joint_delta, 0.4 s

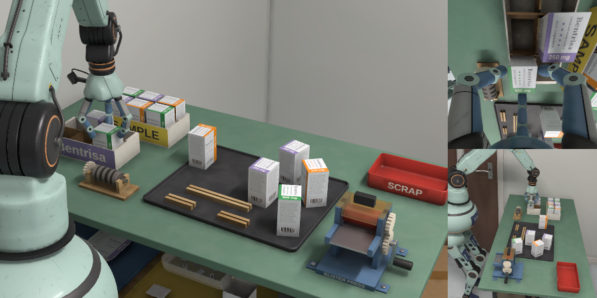R joints -25 39 97 -4 39 56, 469 223 94, 0 0 -100, 88 -47 0, 60, tips 0 -38 146, 33 18 146, -32 18 146. Torso joints 303. Base. Camera -675 -732 843, 77 43 -48, 49 -87 0

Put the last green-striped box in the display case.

R500491501501508499506t500497500i503502500m497502500 B500500500
